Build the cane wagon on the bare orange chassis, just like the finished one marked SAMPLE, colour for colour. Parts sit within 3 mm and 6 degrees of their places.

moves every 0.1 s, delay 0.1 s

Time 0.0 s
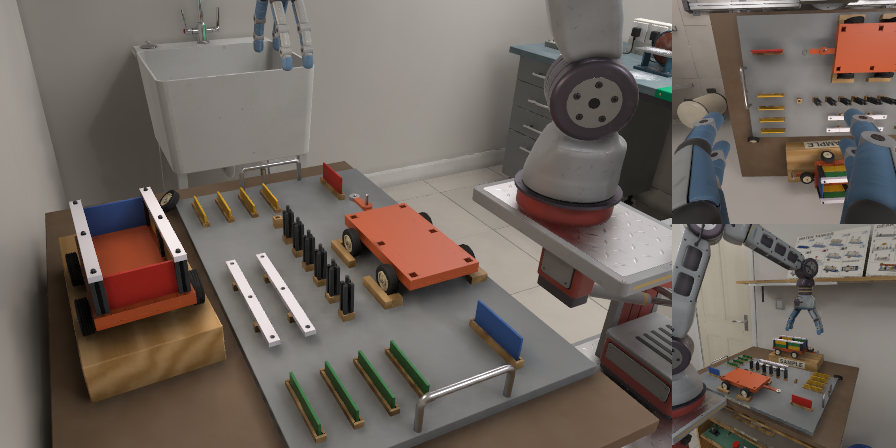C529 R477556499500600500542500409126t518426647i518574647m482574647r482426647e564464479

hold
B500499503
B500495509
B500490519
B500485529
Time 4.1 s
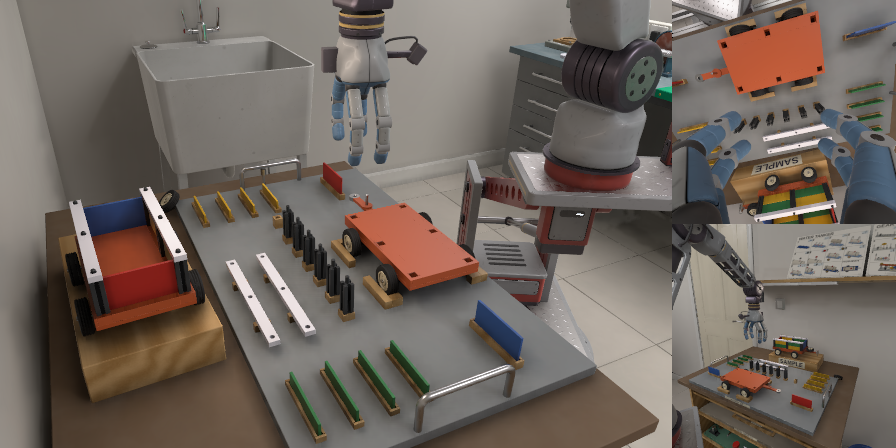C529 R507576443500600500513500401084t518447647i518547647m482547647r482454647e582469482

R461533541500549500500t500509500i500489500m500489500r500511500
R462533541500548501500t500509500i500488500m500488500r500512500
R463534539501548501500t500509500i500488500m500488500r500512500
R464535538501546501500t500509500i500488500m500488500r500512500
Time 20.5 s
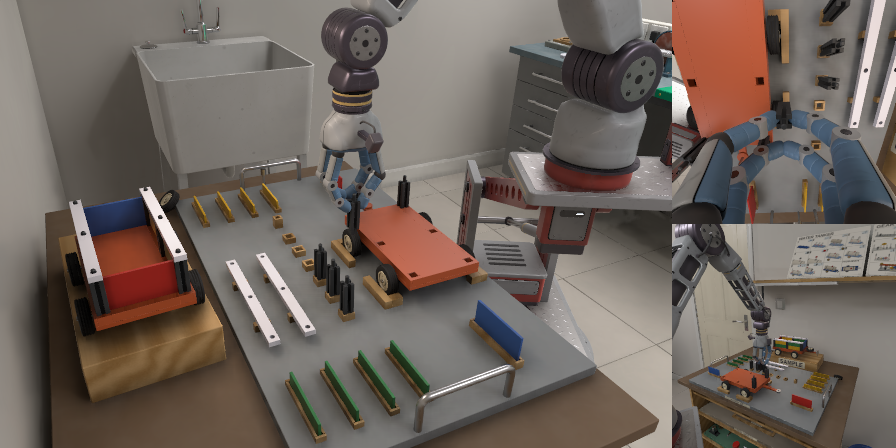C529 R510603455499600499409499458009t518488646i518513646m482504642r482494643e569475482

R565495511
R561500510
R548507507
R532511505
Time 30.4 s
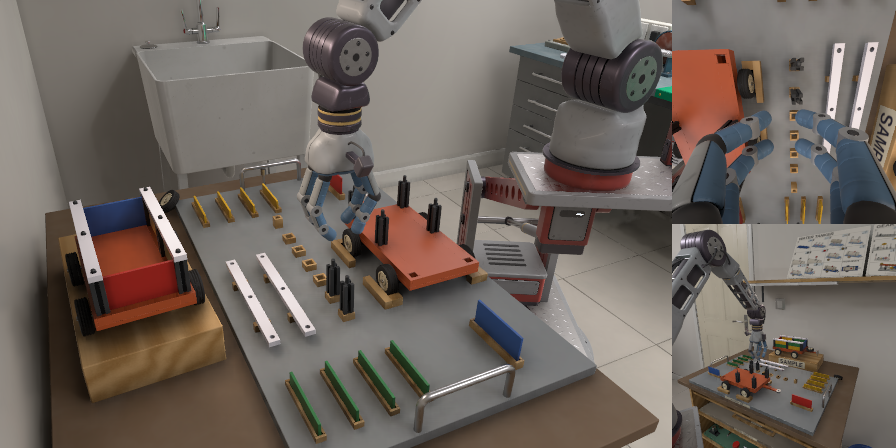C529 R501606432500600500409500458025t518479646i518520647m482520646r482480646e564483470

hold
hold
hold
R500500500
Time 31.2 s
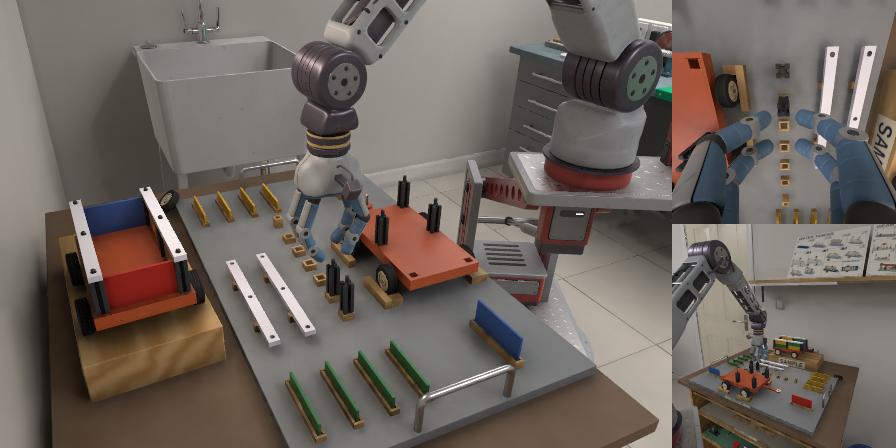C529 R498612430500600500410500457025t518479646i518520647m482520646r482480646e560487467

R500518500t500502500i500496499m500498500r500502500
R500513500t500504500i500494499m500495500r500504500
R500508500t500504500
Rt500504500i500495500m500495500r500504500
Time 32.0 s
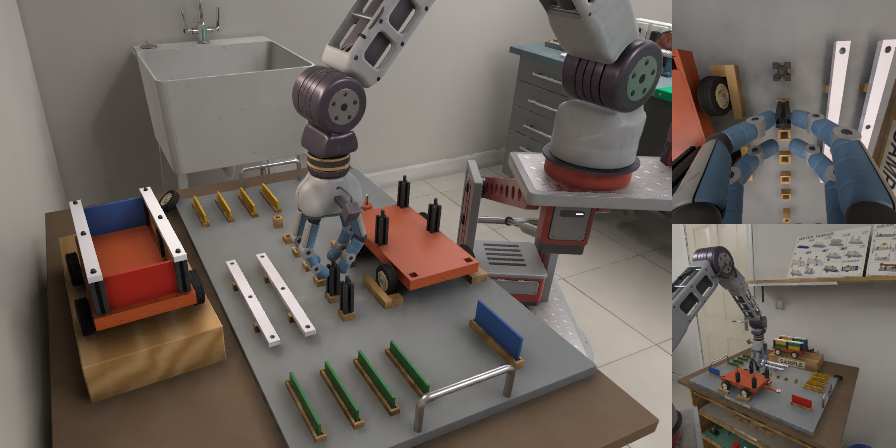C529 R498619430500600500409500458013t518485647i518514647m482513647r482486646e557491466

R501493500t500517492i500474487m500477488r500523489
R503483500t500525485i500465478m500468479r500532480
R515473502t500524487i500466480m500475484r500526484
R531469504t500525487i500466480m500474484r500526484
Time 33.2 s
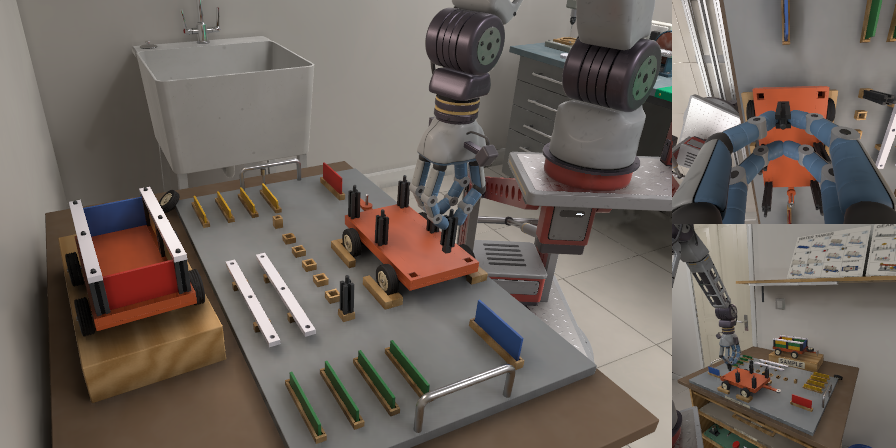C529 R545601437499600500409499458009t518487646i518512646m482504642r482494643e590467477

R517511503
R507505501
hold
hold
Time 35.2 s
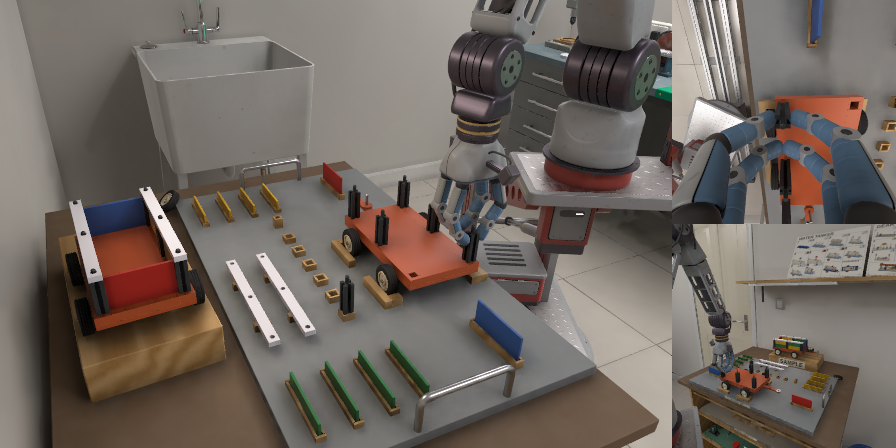C529 R551609438500600500409500458013t518485646i518514646m482506643r482492644e590468475

Rt500499500i500501500m500500499r500500499
Rt500495500i500505500m500505500r500496500
Rt500494501i500506500m500510502r500492502
R500495500m500511503r500491502
R500484500t500498500m500510503r500492502
R494471498
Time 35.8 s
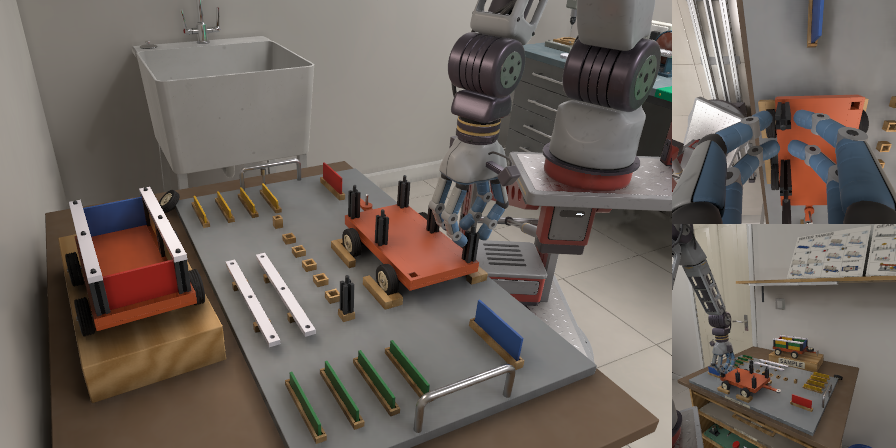C529 R551609438501600500409500458024t518479646i518519646m482514644r482486645e590468475

R483460494t500501500m500504501r500496501
R467463487r500498501
R451478481
R439500476
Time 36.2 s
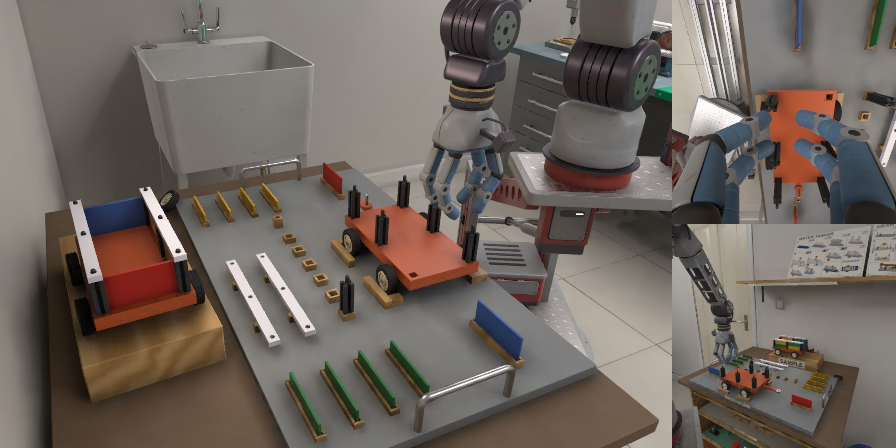C529 R545595436500600499409500458025t518480646i518520646m482520646r482480646e594465480

R436514475
R437524476500500501500
R440530477
R449531480
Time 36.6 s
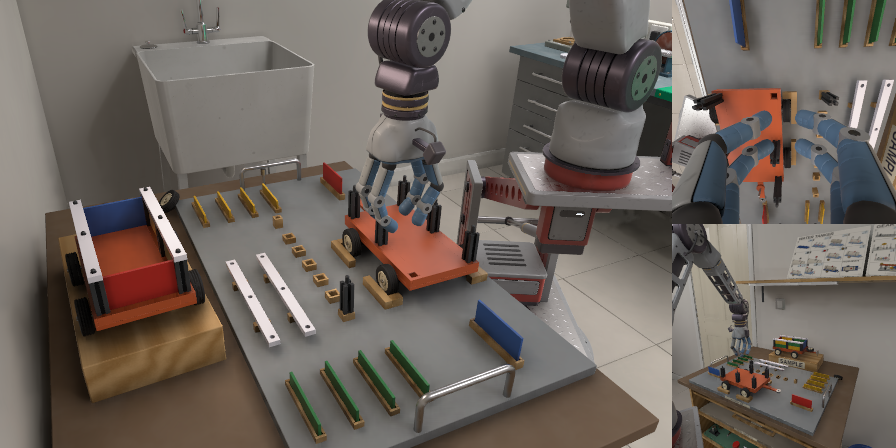C529 R521598426501600500409501458024t518480646i518520646m482520646r482480646e578475470

R462527485
R476518491
R489509496
hold
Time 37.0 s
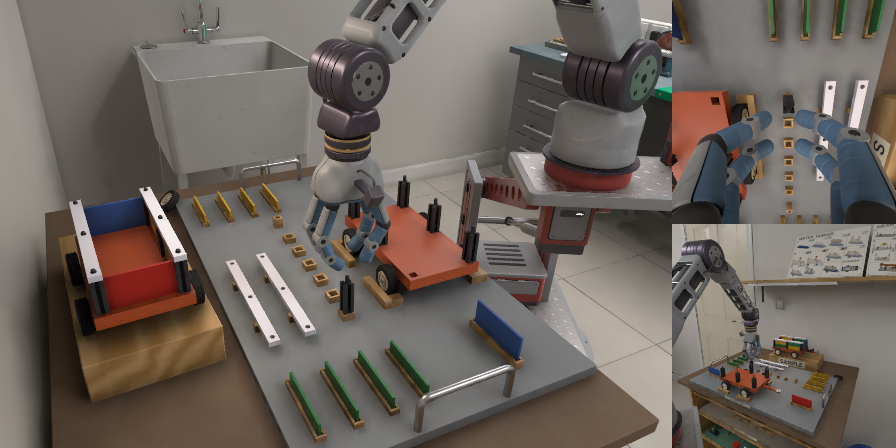C529 R504609419501600500409501458024t518480646i518520646m482520646r482480646e564487463

hold
hold
R500508500
R500516500
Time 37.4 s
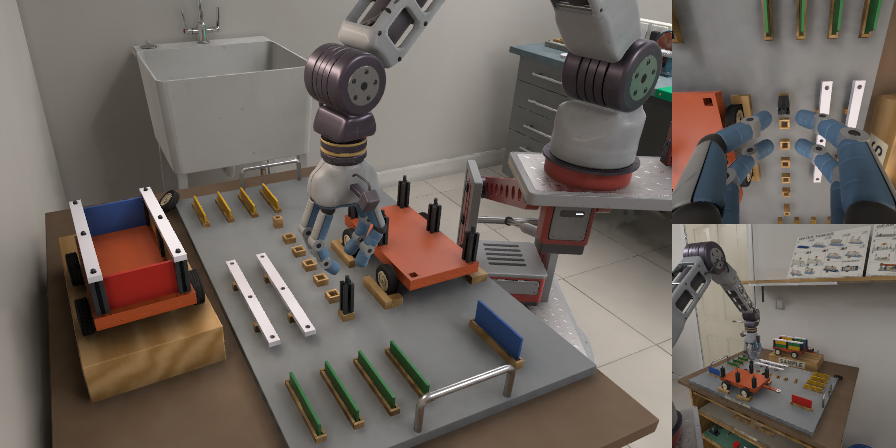C529 R504609419500600500409500458024t518480646i518520646m482520646r482480646e563487462

R500522500
R501520500t500501500m500499500r500501500
R500516500t500504500i500496500m500496500r500504500
R500510500t500504500i500492500
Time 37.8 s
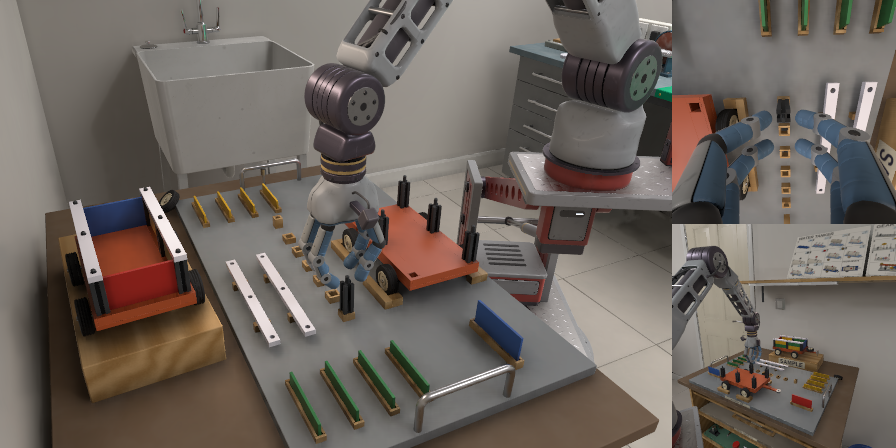C529 R504616419500600500409500458024t518480646i518520646m482520646r482480646e561491461

Rt500504500i500496500m500496500r500504500
Rt500504500i500496500m500496500r500505500
Rt500504500i500496500m500496500
Rt500504500m500496500r500504500
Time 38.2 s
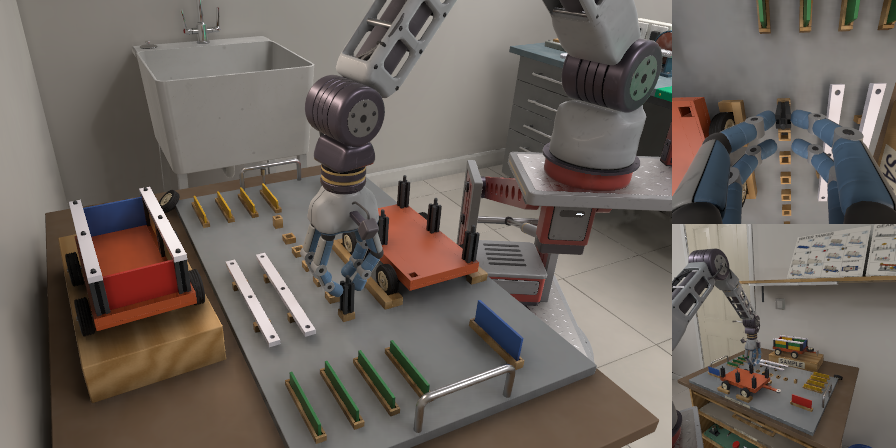C529 R504619419500600500409500458015t518485646i518515646m482516646r482484646e560492460

Rt500508496i500487495m500489495r500512495
R501495500t500517491i500474486m500477487r500524487
R501487500t500523487i500467480m500471482r500529482
R509476503m500476486
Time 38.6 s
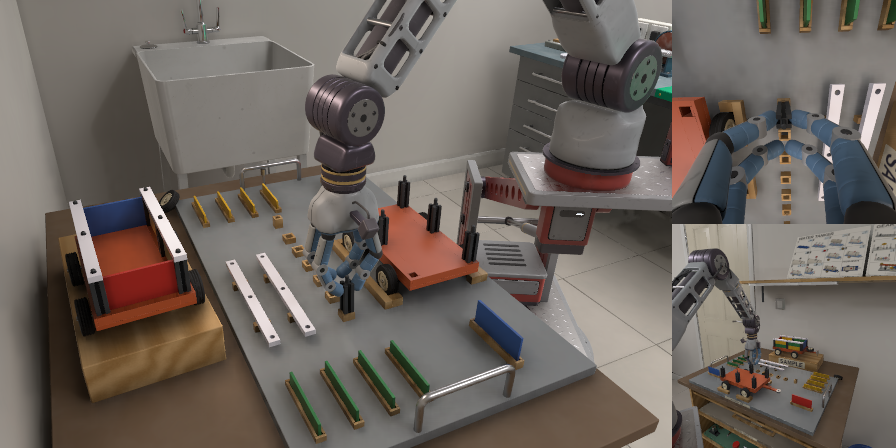C529 R504618419500600500409500458010t518487646i518513646m482506643r482495643e560492460

R524468508i500468481
R540468513t500522488m500477486
R551474517i500467480
R549485516
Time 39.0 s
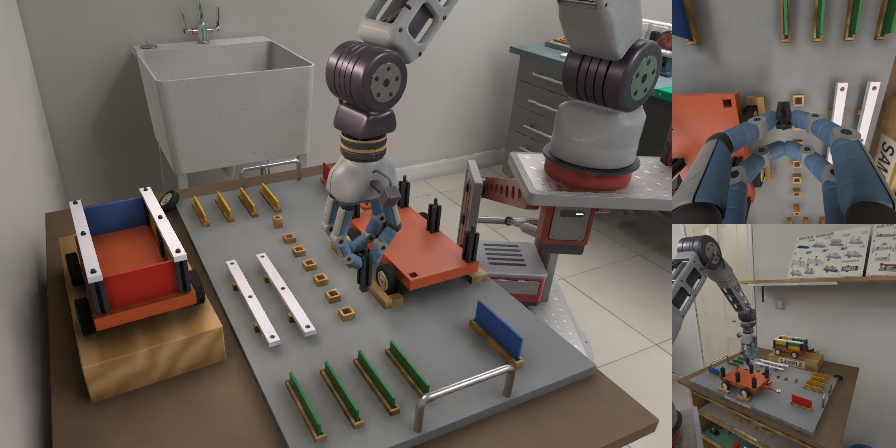C529 R512607422499600499409499458009t518488645i518513645m482505642r482495642e569482465

R539496513
R523504508
hold
R502501501
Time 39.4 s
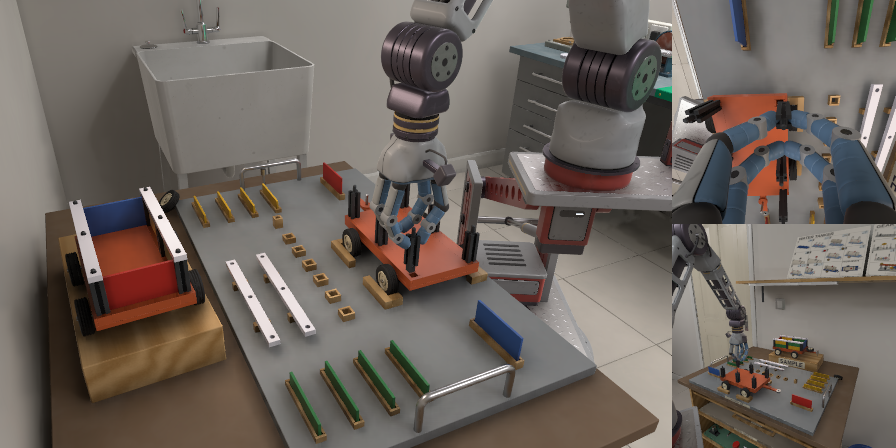C529 R528604428499600500409499458009t518488645i518513645m482505642r482495642e579474470

hold
hold
R500503500
R500506500
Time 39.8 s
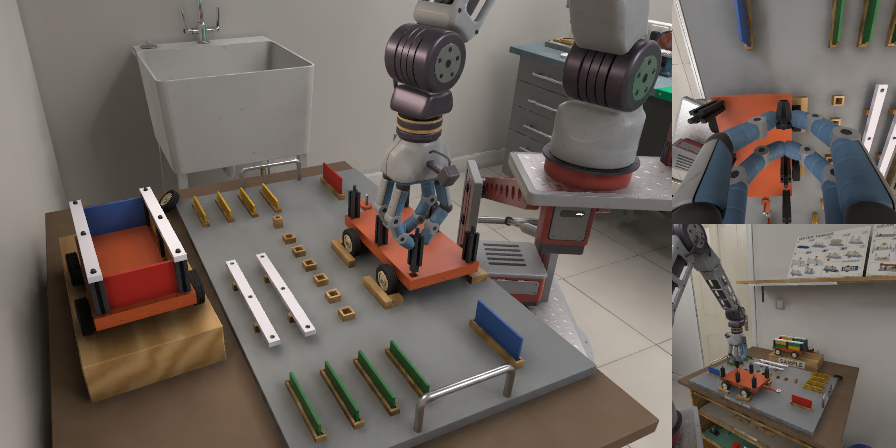C529 R529605428500600500409500458009t518488645i518513645m482505642r482495642e580474470

R500508500
R500508500
R500507500
R500506500
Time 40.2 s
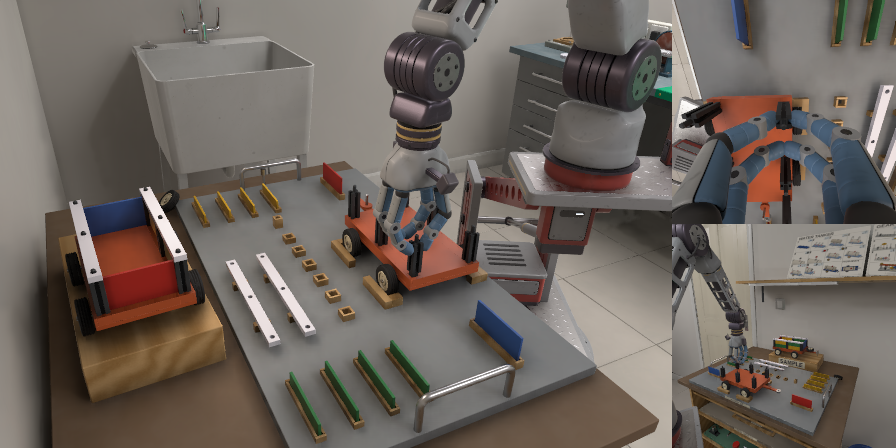C529 R529608428500600500409500458009t518488645i518513645m482505642r482495642e578475469

R500504500
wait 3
Rt500512495i500482492m500488494r500513494
R500501500t500501500i500499500m500499500r500501500
Rt500499500i500501500m500501500r500499500
hold
Rt500499499m500500499r500500499
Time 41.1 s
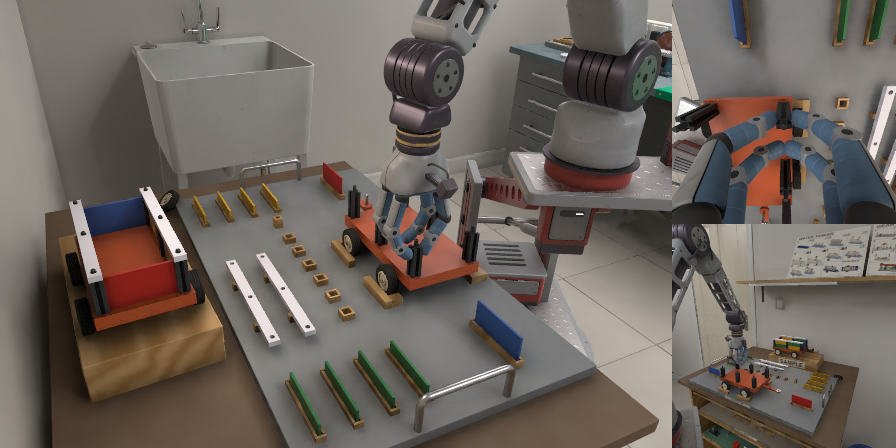C529 R529609428500600500409500458013t518486646i518515646m482507643r482493643e577476468

Ri500501500m500501500r500500499
Rt500496500i500504500m500503500r500497500
Rt500496500i500504500m500503500
R500494500m500504501r500495501
R500484500t500498501i500501501m500508504r500493504
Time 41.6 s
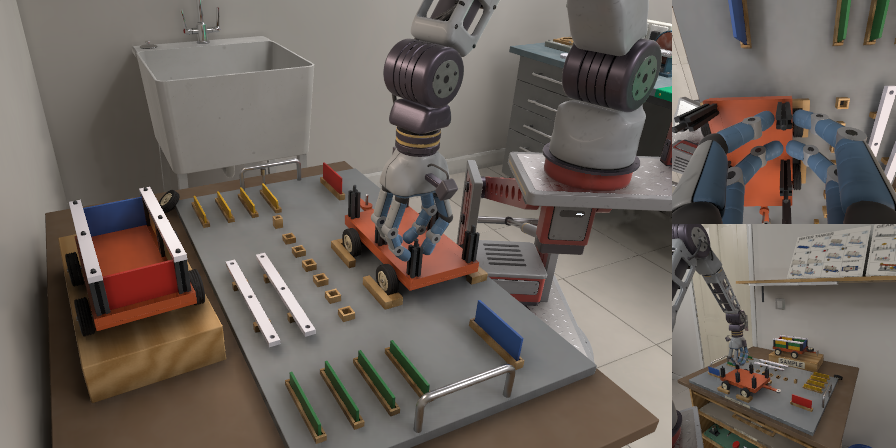C529 R529609428500600500409500458020t518482645i518518646m482510643r482491643e577476468

R499474493t500502501i500497501m500505504
R498470481
R496479464t500501500i500498499m500499500r500501500
R495496450t500507498i500489496m500489496r500511496
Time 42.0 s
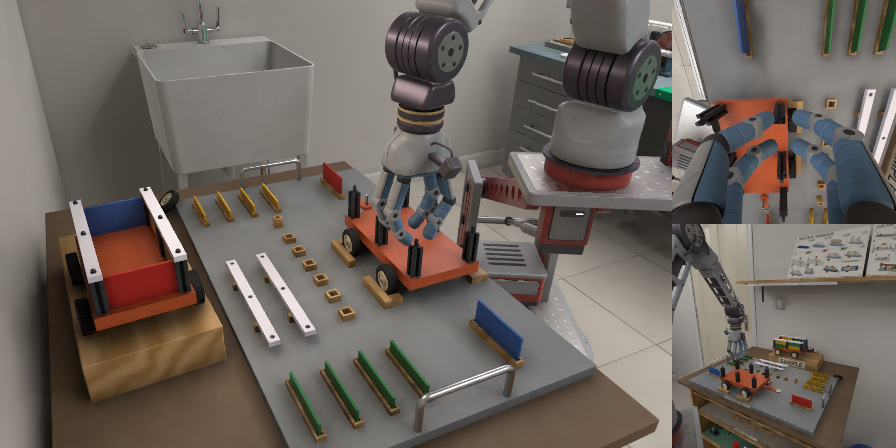C529 R528599423500600500409499458017t518483646i518516647m482515647r482485647e581473470

R494516441t500501500i500499500m500501500r500499500
R494527439i500501501m500502501r500498501
R495536443r500494502
R495540448
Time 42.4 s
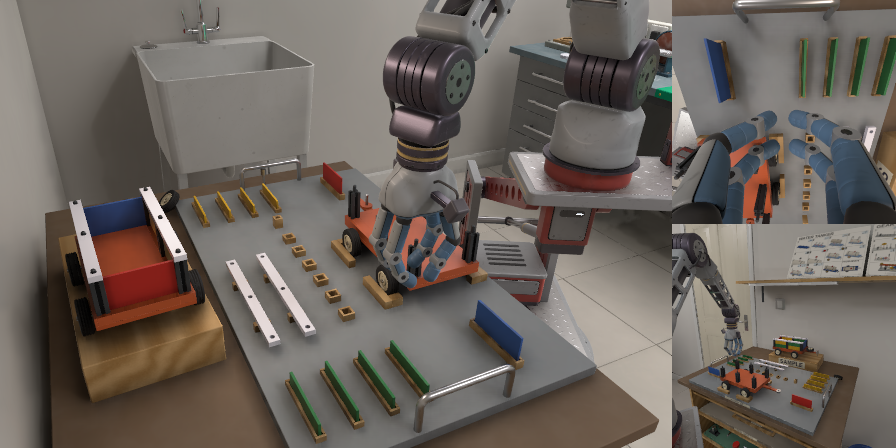C529 R526605400500600500409500458013t518485646i518514646m482514646r482486646e577482456

R496539459
R497534473m500501500
R499522486
R499511495
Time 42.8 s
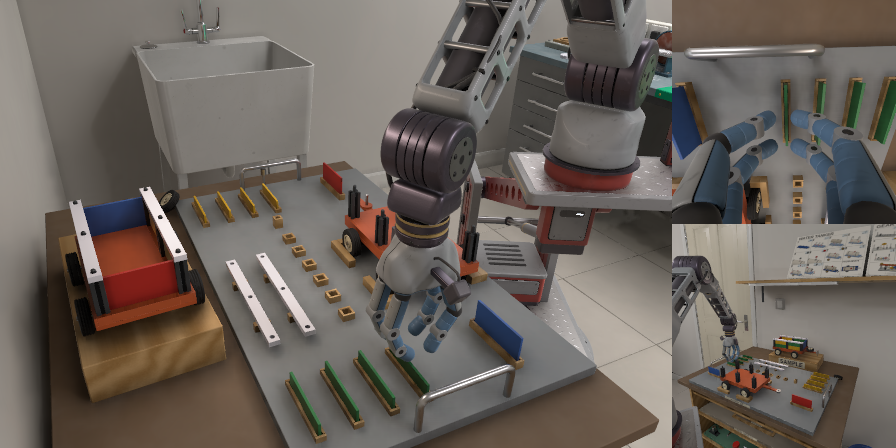C529 R525620385500600500409500458015t518484646i518515647m482515647r482485647e571496442

hold
hold
hold
R500507500
R500514500t500501500i500498500m500498500r500502500
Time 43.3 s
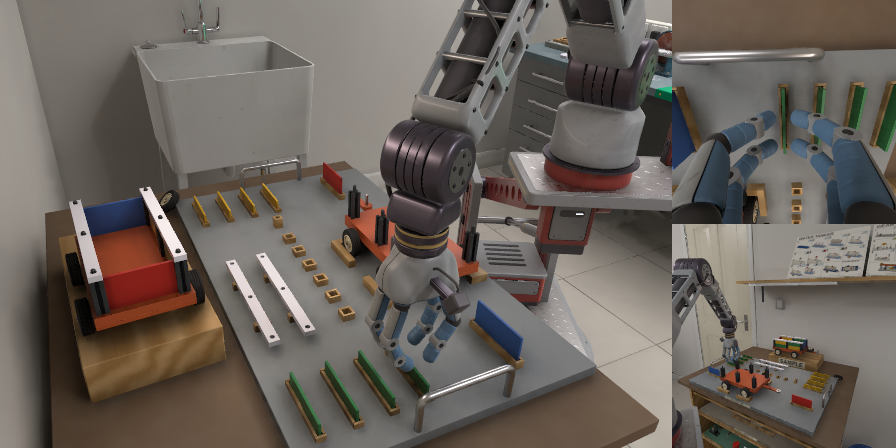C529 R525621385500600500409500458015t518484646i518515647m482516647r482485647e571498441

R500517500t500504500i500495500m500495500r500505500
R500513500
R500508500t500504500i500495500m500495500r500505500
Rt500504500i500495500m500495500r500505500
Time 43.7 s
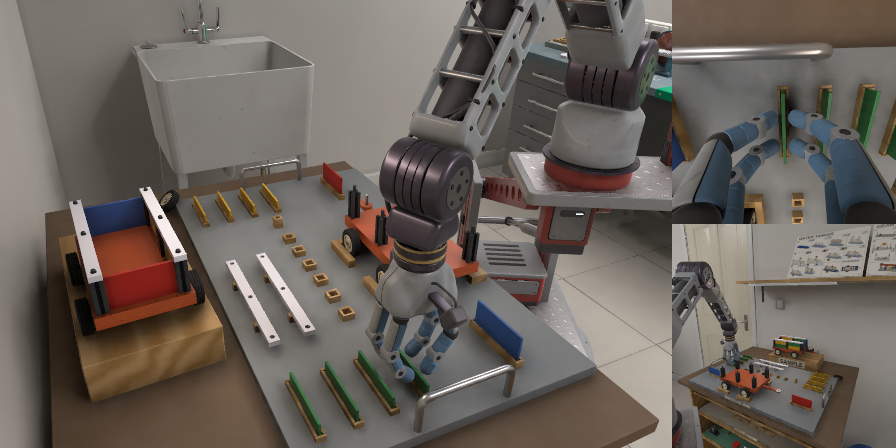C529 R525627385500600500409500458009t518487646i518512647m482512647r482488647e569501439

R500500500t500504500i500495500m500495500r500505500
Rt500504500i500495500m500495500r500505500
Rt500501500i500498499m500498499r500502499
R500495500t500510495i500484492m500484492r500516492
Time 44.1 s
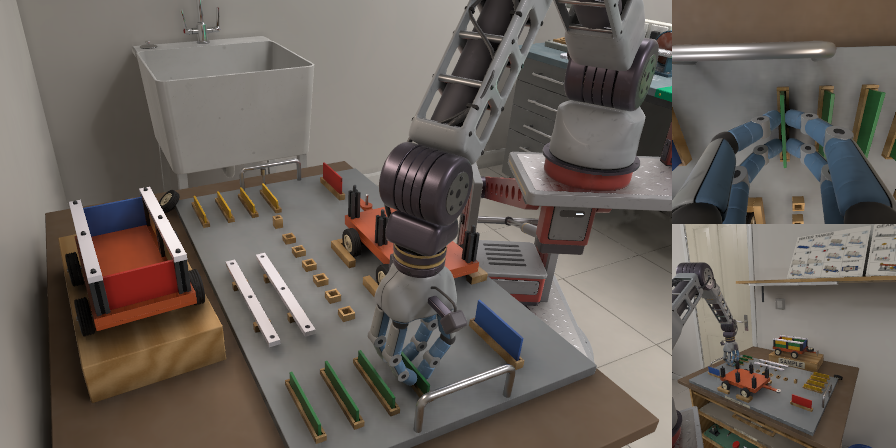C529 R525628385500600500409500458002t518491647i518508647m482509647r482491647e569501439

R500487501t500519489i500471482m500471482r500529482
R502473506t500524485i500465476m500465476r500535476
R506462515t500523486m500466477
R510455526501500501500
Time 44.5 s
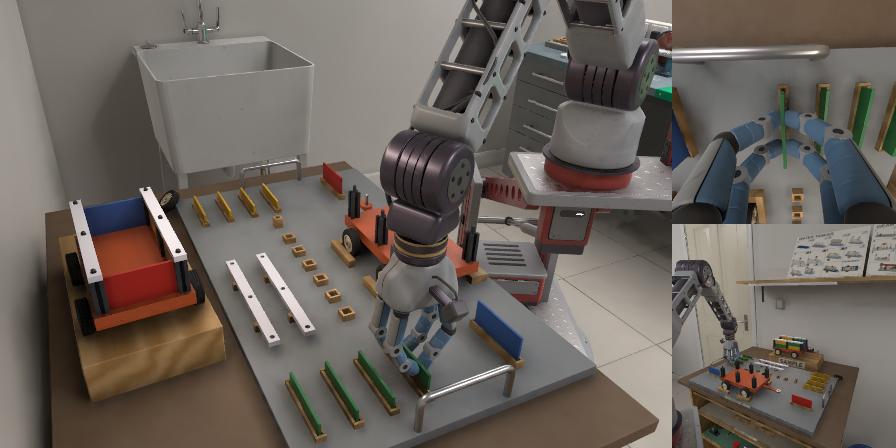C529 R525623385500600500409500458000t518493646i518506646m482507646r482493646e570498441

R514456536t500522487
R518460544502500500500r500533478
R520465549502500500500
R520470552502499500500
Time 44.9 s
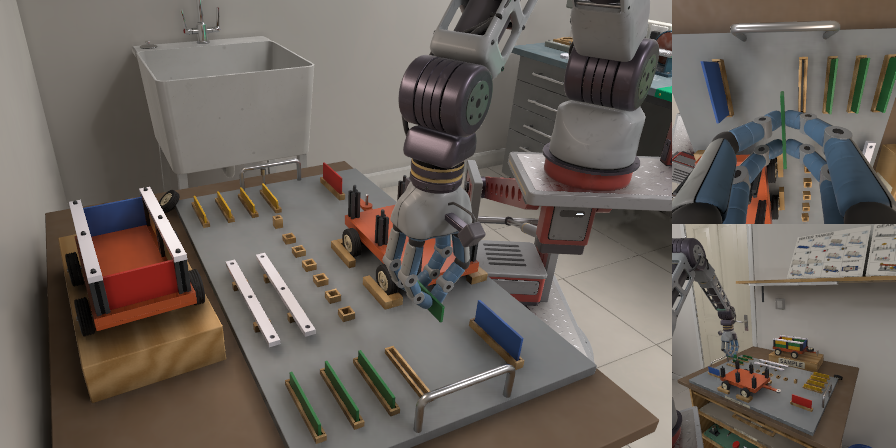C529 R530605399499600500409499458000t518493645i518506646m482507646r482493646e579482454

R521474554502499501500
R522479555503500501500
R523484557
R523492557503500500500
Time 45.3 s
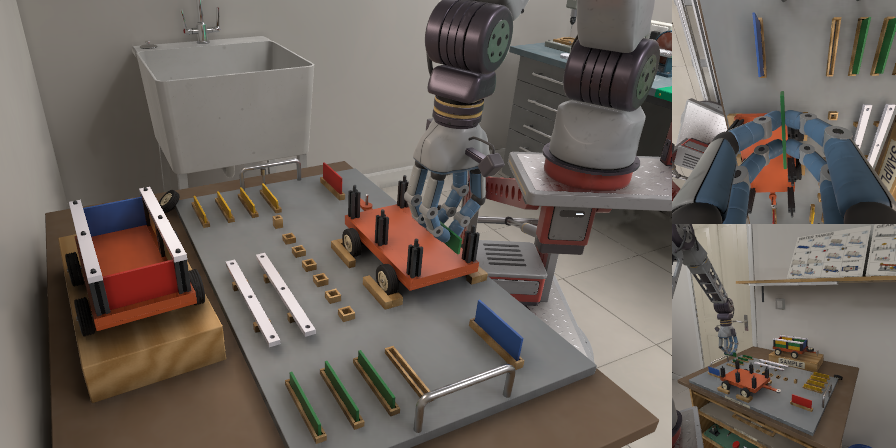C529 R538595420497600502410498457000t518493645i518506646m482507646r482493646e589470470

R522500556
R518510545502500500500
R512517529502500500500
R506517513
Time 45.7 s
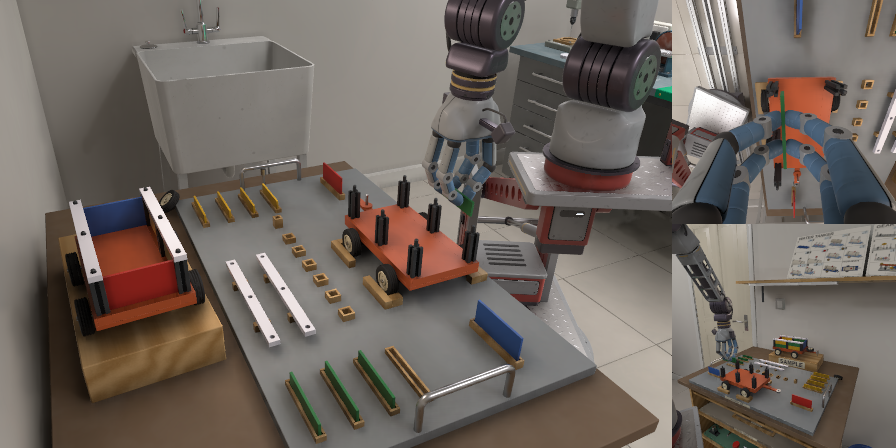C529 R547594442497600505410499457000t518493645i518506646m482507646r482493646e598463483

R502510505
hold
hold
hold
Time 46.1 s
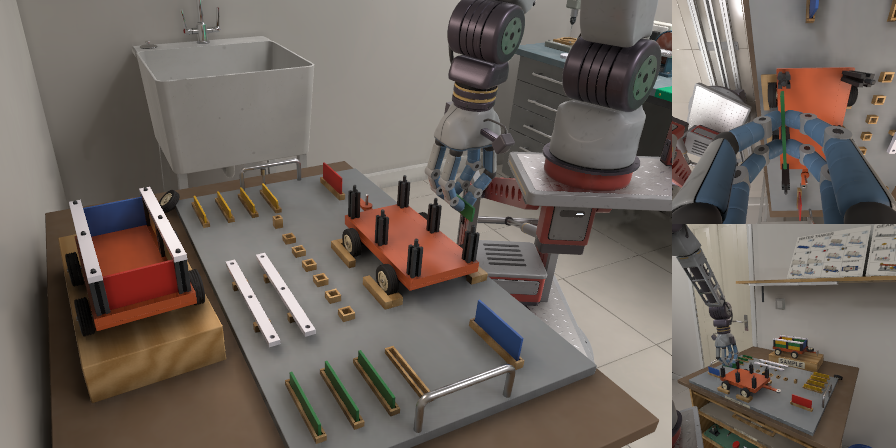C529 R548598446497600506410500457000t518493645i518506646m482507646r482493646e596464482

R499505499
R499510498500501500500
R500512498
R501509498
R500508499499500500500
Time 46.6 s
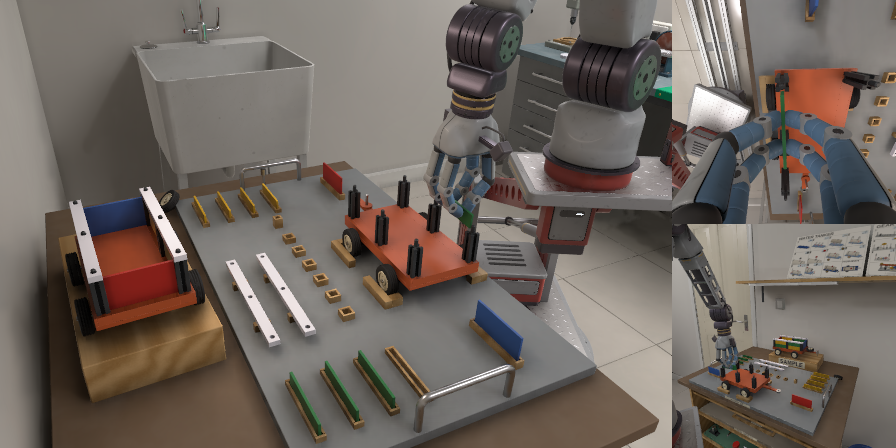C529 R548601445497600506409500458000t518493645i518506646m482507646r482493646e594465480

R500508499
R500506500
hold
R500500500499500500500
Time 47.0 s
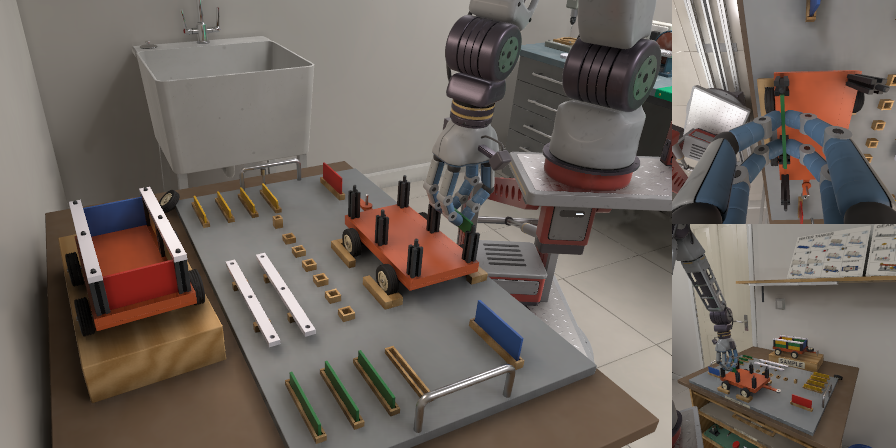C529 R548604445497600505409499458000t518493645i518506646m482507646r482493646e592466478

hold
hold
hold
R499507501497500499500
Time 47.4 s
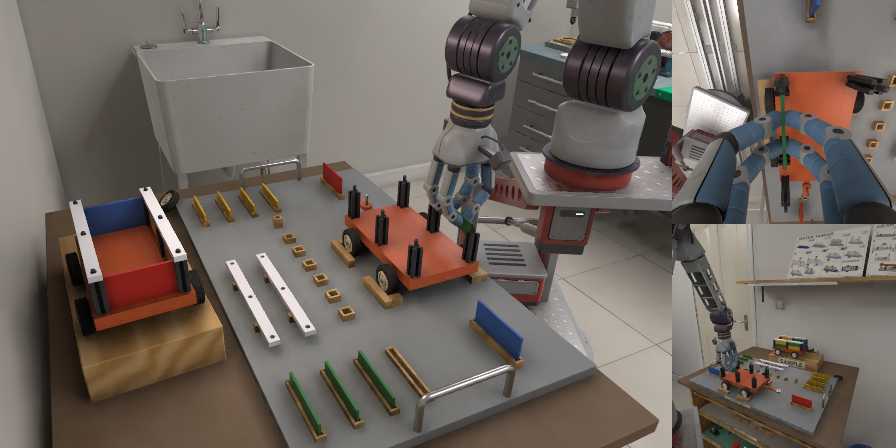C529 R548604445497600505409499458000t518493645i518506646m482507646r482493646e592466479

R499516502494500498500
R499523502495500498500
R500523501t500517491i500474484m500474485r500526485
R501519500t500506497i500490496m500490496r500510496
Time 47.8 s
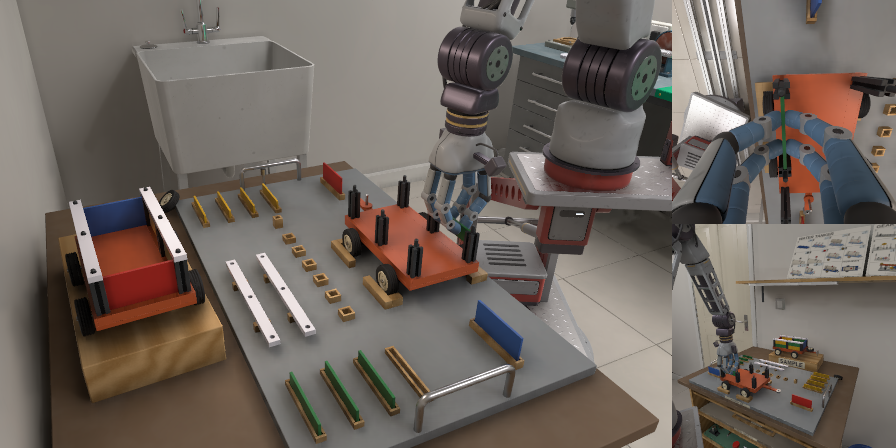C529 R548610445499600499409499458000t518493645i518506646m482507646r482493646e588467478

R501512501t500499500i500500501m500500501r500500501
R500505500i500501500m500501500r500499500
R500502500
Rt500500499i500501499m500500499r500500499
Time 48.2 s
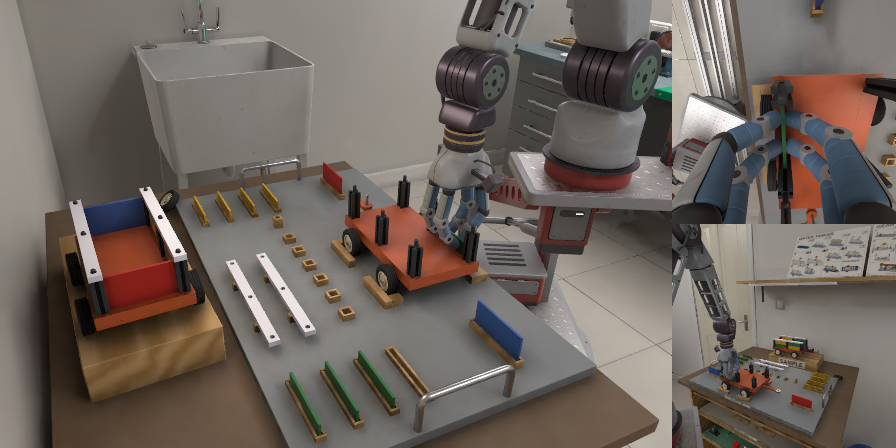C529 R548615445499600499409499458001t518491646i518508647m482508647r482491647e585470475

Rt500497499i500502499m500502499r500498499
Rt500494500i500507499m500506499r500494499
Rt500493501i500507500m500508500r500492500
R500494500t500496502i500505501m500505501r500495501
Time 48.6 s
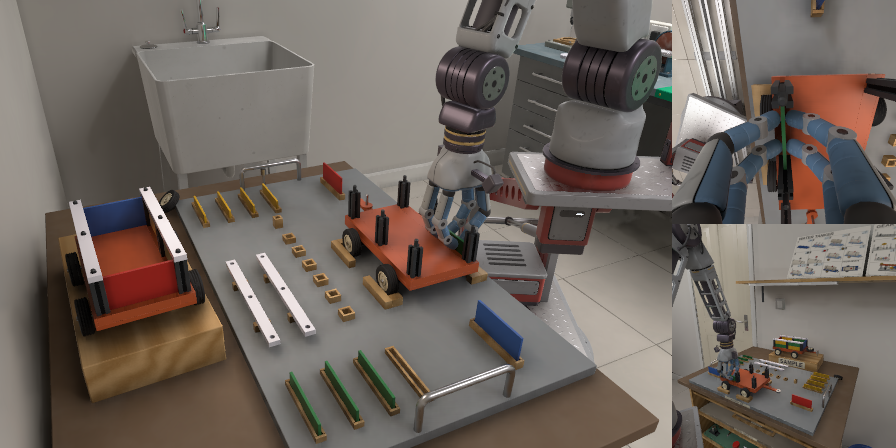C529 R548615445499600499409499458006t518488645i518510646m482511646r482489646e584470475

R499484500t500499501
R496469503
R490455508
R479451518
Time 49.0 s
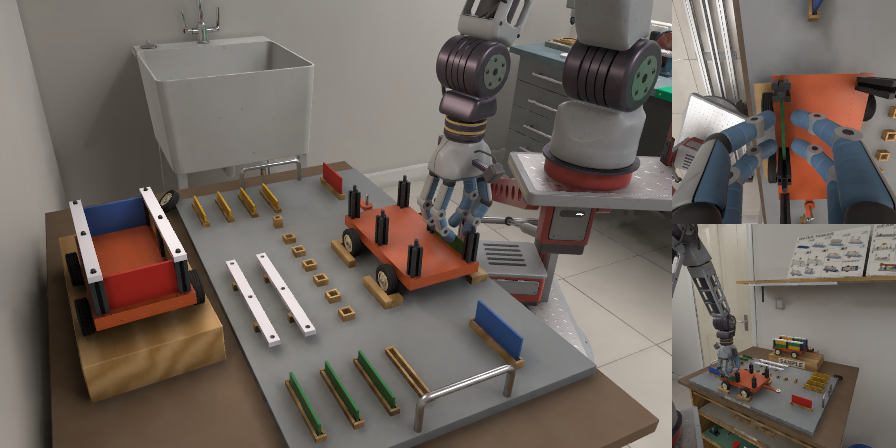C529 R547609446499600499409499458015t518484647i518515647m482516647r482484647e588467478

R465458528
R453473537
R448488542
R446502544501500499500
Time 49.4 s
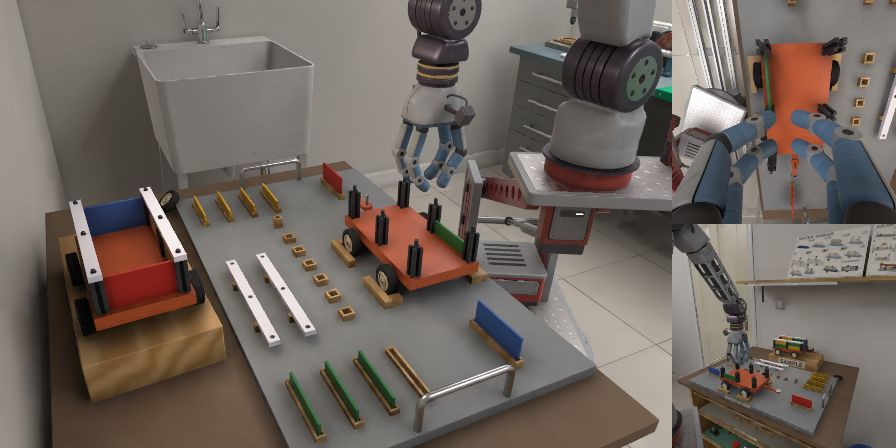C529 R535593455499600498409498458015t518484647i518515647m482516647r482484647e594463489

R446510544
R446516543
R447520543
R447524542
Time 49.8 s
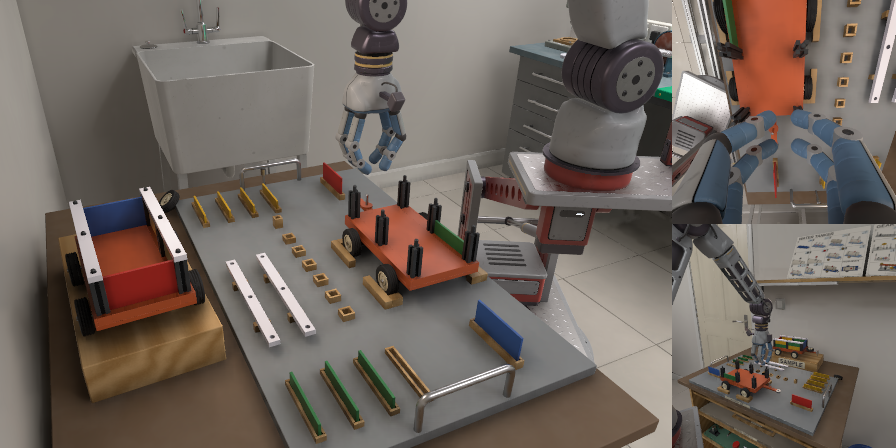C529 R513595472500600499409500458015t518484647i518515647m482516647r482484647e579468493

R448526542
R449528541
R449529541
R450531539
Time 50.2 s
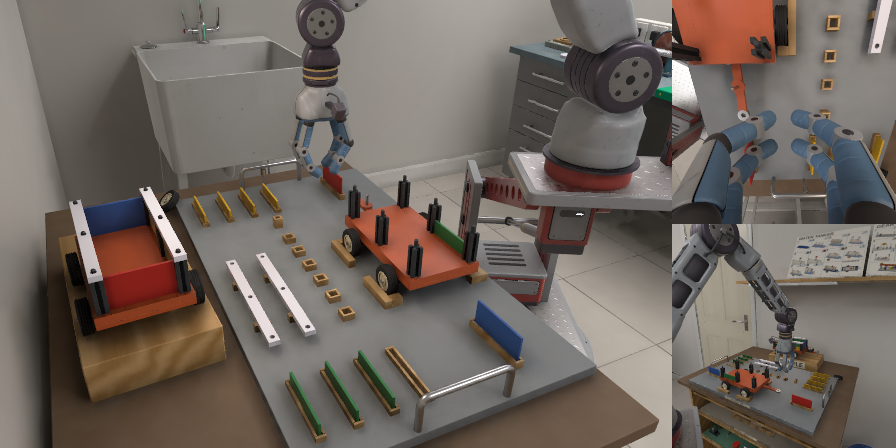C529 R492605489501600499409500458015t518484647i518515647m482516647r482484647e561478498

R452533538
R458531533
R468525526
R480517516
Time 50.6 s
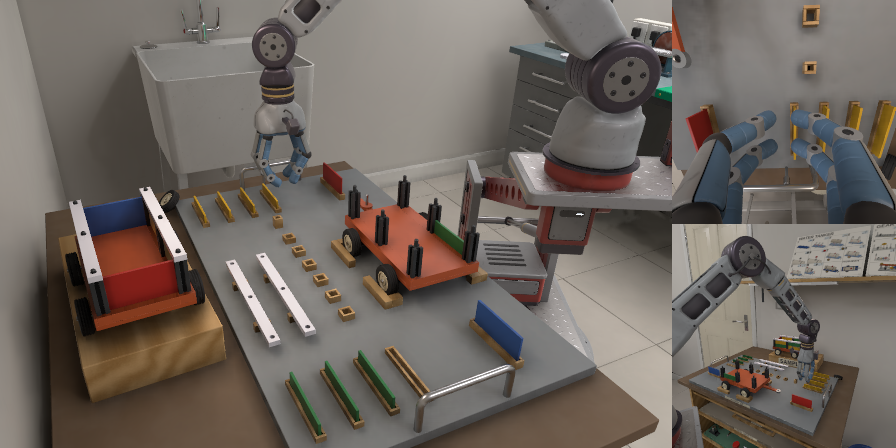C529 R472617504501600499409500458015t518484647i518515647m482516647r482484647e544493505

hold
hold
R500500499
hold
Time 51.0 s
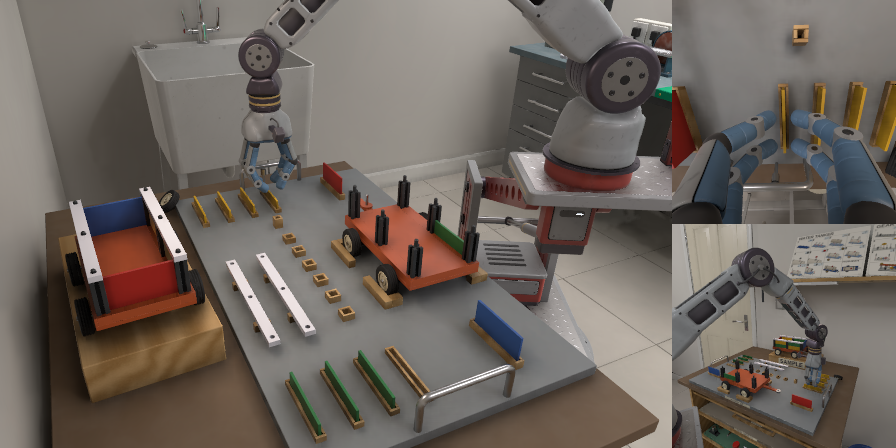C529 R467621508500600499409500458015t518484647i518515647m482516647r482484647e540498507

R500502500
R500507500
R500514500t500502500i500498500m500498500r500502500
R500516499t500505500i500495500m500495500r500505500
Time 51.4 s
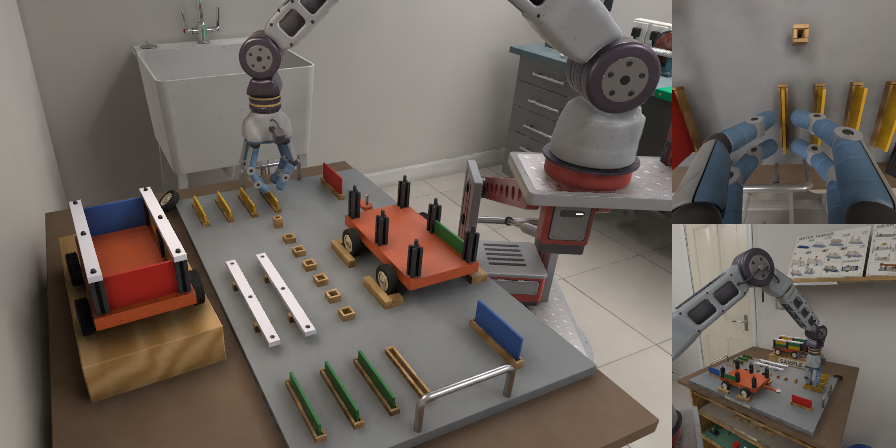C529 R467622508500600499409499458015t518484647i518515647m482516647r482484647e540499507

R500514499i500495500m500495500r500505500
R500509500t500505500i500495500m500495500r500505500
Rt500505500i500494500m500495500r500505500
R500500500t500505500i500495500m500495500r500505500
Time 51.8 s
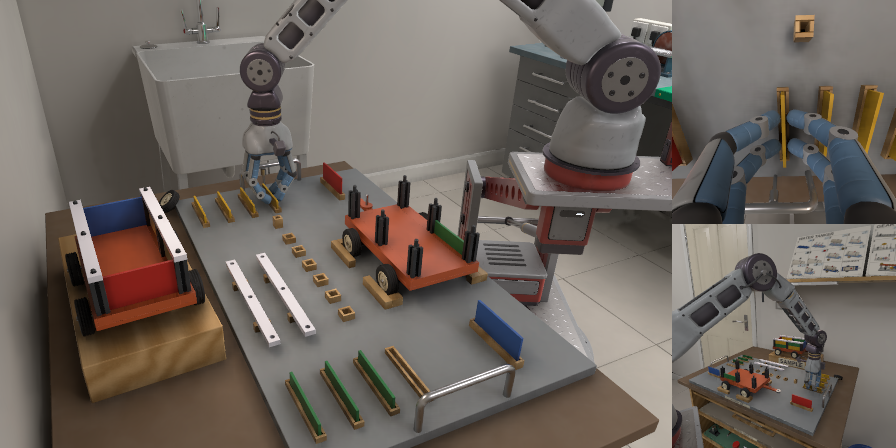C529 R467628507500600499409500458005t518489647i518511647m482511647r482489647e538502507

Rt500503500i500497500m500494500r500506500
Rt500505497i500491496m500492496r500508496
R500495500t500515492i500477488m500478488r500521488
R501485499t500523486i500466478m500467478r500532478
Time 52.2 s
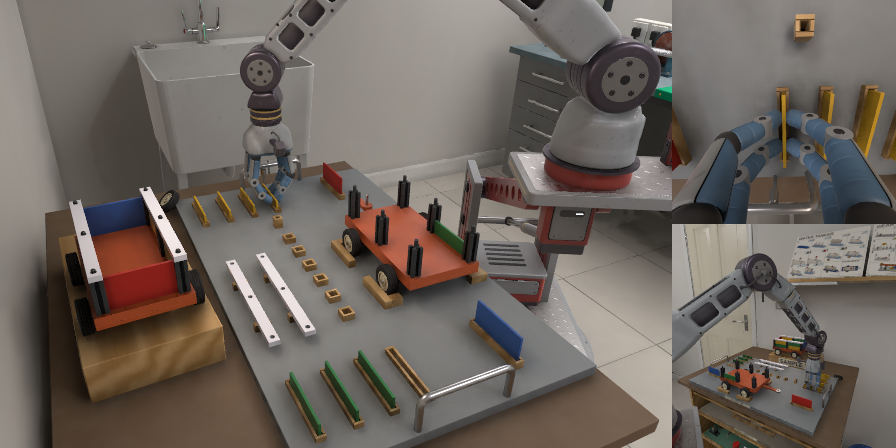C529 R467628507500600499409499458001t518492647i518509648m482508648r482492648e538502507

R510474494t500524485i500465476m500466477r500534477
R524467486501500500500
R538465477
R547468472501500500500
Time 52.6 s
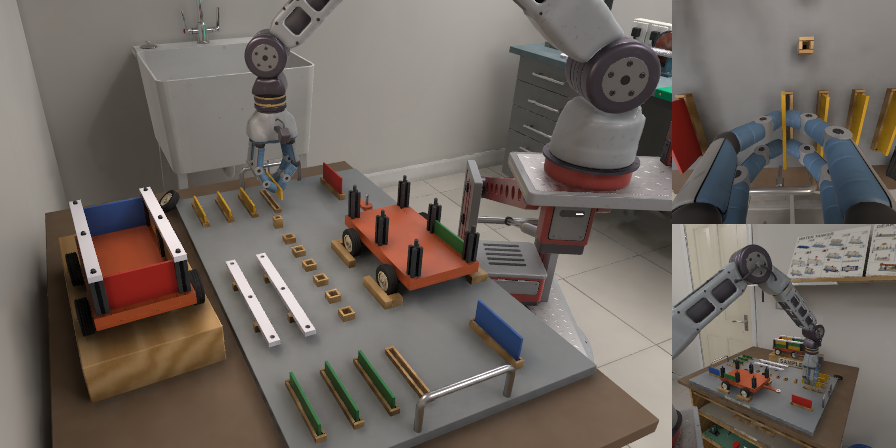C529 R471619505499600500409499458000t518494646i518507646m482507646r482493646e543494506

R552474469501500500500t500523486
R555479468501500500500
R556482467501500500500
R556483466501501500500
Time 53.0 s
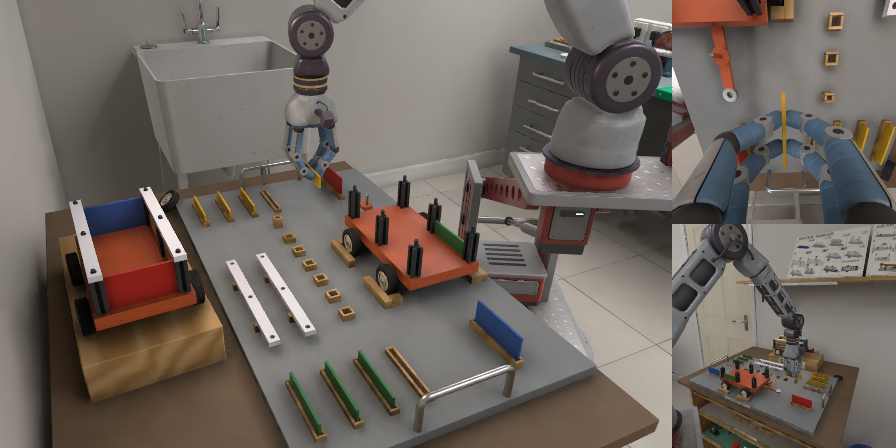C529 R492608494498600501409499458000t518494646i518507646m482507646r482493646e560479500

R556485466502501500500
R557487466502500500500
R556489467501500500500
R555490467501500500500
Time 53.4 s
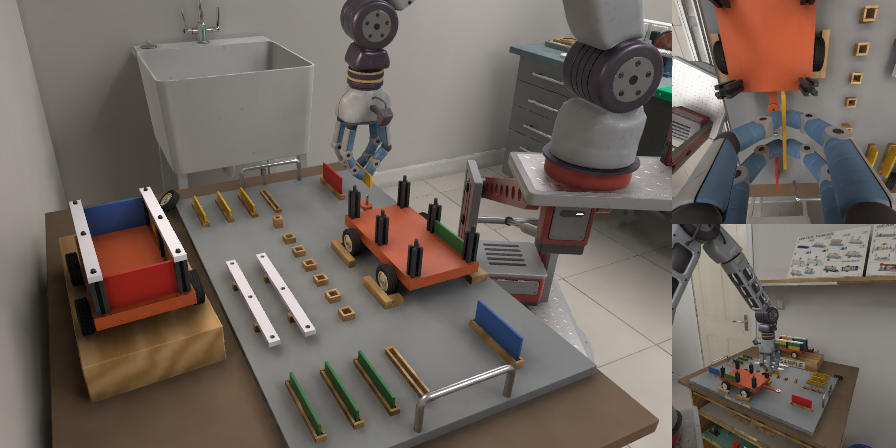C529 R515602481497600504409499458000t518494646i518507646m482507646r482493646e578469494

R548493471
R538496477501500500500
R524499487
R511500494
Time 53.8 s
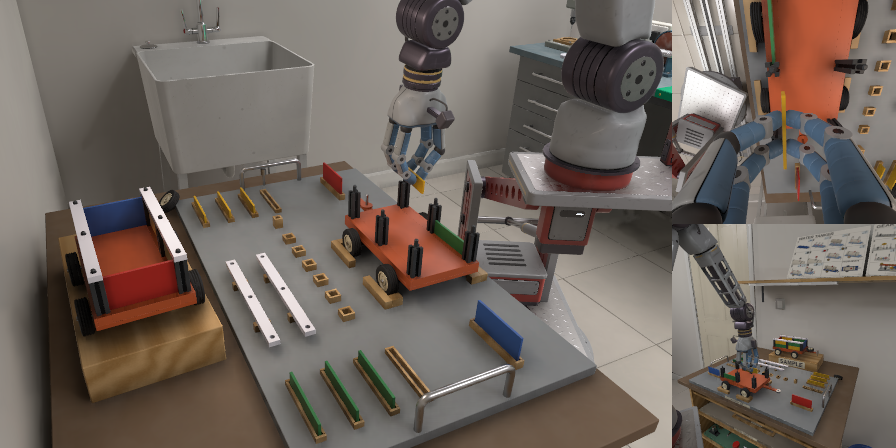C529 R534599470496600506409499458000t518494646i518507646m482507646r482493646e592463491

hold
hold
R499505500499500499500
R499509499498499499500
